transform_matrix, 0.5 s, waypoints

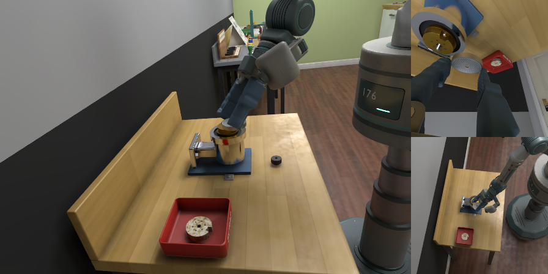R 629 79 158, 63 15 -76, -8 99 13, 56. Base. Camera 798 567 389, -18 -88 -45, -96 26 -14
matrix: -0.775 -0.081 0.627 0.629 0.021 0.988 0.155 0.079 -0.632 0.133 -0.764 0.158; gripper: 0.056
base: 0.000 0.000 0.000

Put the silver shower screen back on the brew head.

matrix: -0.769 0.005 0.639 0.633 0.081 0.993 0.090 0.024 -0.634 0.121 -0.764 0.153; gripper: 0.050
